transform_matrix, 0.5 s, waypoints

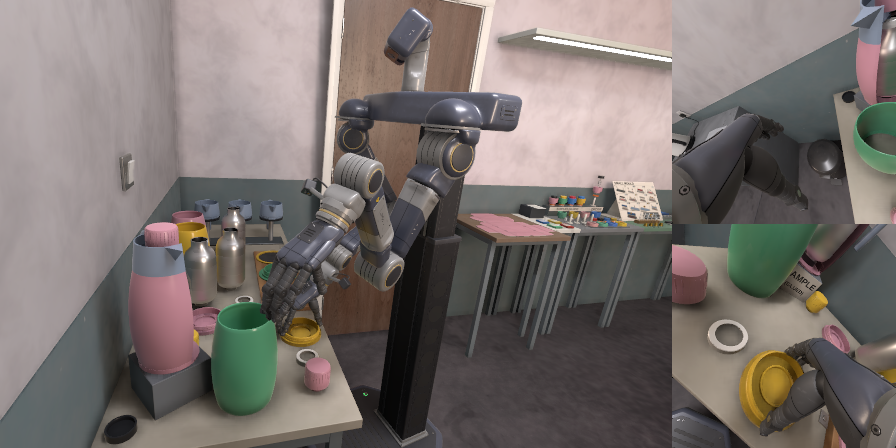R 314 -20 28, 0 0 -100, 100 0 0, 96, tips 15 -13 123, 21 106 124, 3 108 125, -12 103 122, -28 102 104. L 481 320 331, -1 0 -100, -96 -27 1, 96, tips 15 12 123, 21 -106 124, 4 -106 125, -13 -107 122, -28 -104 102. Base. Camera 701 831 635, -47 -84 -29, -88 47 8
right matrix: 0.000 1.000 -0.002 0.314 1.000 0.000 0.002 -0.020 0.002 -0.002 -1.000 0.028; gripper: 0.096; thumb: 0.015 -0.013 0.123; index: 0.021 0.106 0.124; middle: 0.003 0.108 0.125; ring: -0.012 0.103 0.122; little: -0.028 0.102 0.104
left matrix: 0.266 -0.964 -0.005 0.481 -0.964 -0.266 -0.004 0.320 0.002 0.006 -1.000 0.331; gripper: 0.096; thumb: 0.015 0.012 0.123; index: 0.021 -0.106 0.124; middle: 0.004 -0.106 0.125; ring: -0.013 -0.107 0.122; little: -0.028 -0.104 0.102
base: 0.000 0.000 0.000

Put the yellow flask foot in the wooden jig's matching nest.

right matrix: 0.010 1.000 -0.004 0.313 1.000 -0.010 0.001 -0.025 0.001 -0.004 -1.000 0.052; gripper: 0.090; thumb: 0.015 0.009 0.127; index: 0.021 0.094 0.128; middle: 0.004 0.101 0.125; ring: -0.012 0.100 0.123
left matrix: 0.266 -0.964 -0.005 0.481 -0.964 -0.266 -0.003 0.320 0.002 0.006 -1.000 0.331
